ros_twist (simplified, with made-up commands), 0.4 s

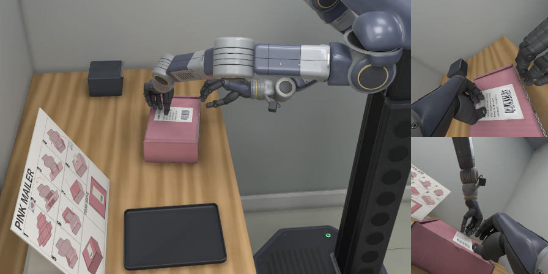R 403 -159 120, 82 -1 -57, 57 -8 82, 13, tips 15 33 125, 21 61 125, 4 61 125, -12 61 122, -27 64 109. L 531 -157 104, -1 -3 -100, -22 98 -3, 15, tips 14 -31 124, 21 -61 125, 4 -61 125, -13 -61 122, -27 -63 109. Base. Camera 558 1268 1080, -8 -79 -61, -99 10 1

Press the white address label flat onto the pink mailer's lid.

right_twist: {linear: {x: -0.006, y: -0.015, z: 0.011}, angular: {x: 0.00, y: 0.05, z: 0.00}}
right_gripper: {position: 0.026}
right_thumb: {thumb_x: 0.000, thumb_y: -0.023, thumb_z: 0.000}
right_index: {index_x: 0.000, index_y: 0.022, index_z: 0.003}
right_middle: {middle_x: 0.000, middle_y: 0.022, middle_z: 0.003}
right_ring: {ring_x: 0.000, ring_y: 0.023, ring_z: 0.000}
right_little: {little_x: 0.000, little_y: 0.022, little_z: 0.000}
left_twist: {linear: {x: -0.023, y: 0.004, z: 0.000}, angular: {x: 0.00, y: 0.00, z: 0.00}}
left_gripper: {position: 0.014}
left_thumb: {thumb_x: 0.000, thumb_y: 0.000, thumb_z: 0.000}
left_index: {index_x: 0.000, index_y: 0.000, index_z: 0.000}
left_middle: {middle_x: 0.000, middle_y: 0.000, middle_z: 0.000}
left_ring: {ring_x: 0.000, ring_y: 0.000, ring_z: 0.000}
left_little: {little_x: 0.000, little_y: 0.000, little_z: 0.000}
cmd_vel: {linear: {x: 0.000, y: 0.000}, angular: {z: 0.000}}
